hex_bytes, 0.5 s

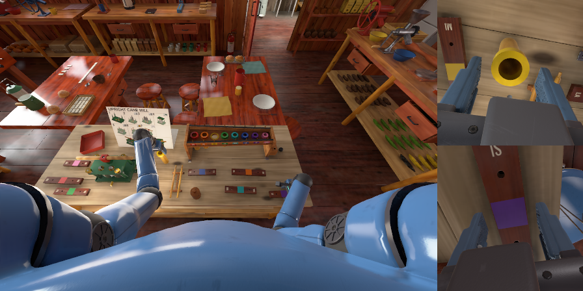R 409 909 235, 0 100 0, 2 0 -100, 61. L -376 796 462, 0 99 17, 100 0 -1, 67. Base. Head 0 57. Camera 1744, 0 84 54, 100 0 0

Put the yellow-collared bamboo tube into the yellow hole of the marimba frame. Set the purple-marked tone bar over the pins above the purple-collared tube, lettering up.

7FE8048E37FA7FB7E17017E980E8BC81A8058055E1800800800800800
